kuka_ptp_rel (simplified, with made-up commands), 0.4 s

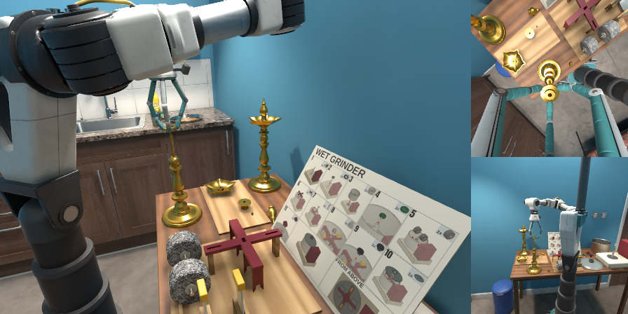R joints 107 42 -95 120 -76 89 108, 365 -85 330, -1 0 -100, -86 50 1, 35, tips 0 -23 199, 22 12 199, -20 12 199. Torso joints 406. Base. Camera -297 -559 509, 87 34 -35, 34 -94 -5

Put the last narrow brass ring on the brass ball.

PTP_REL {A1 -0.31, A2 0.10, A3 -0.14, A4 -0.13, A5 -0.14, A6 -0.16, A7 -0.02}
GRIP(20.6)
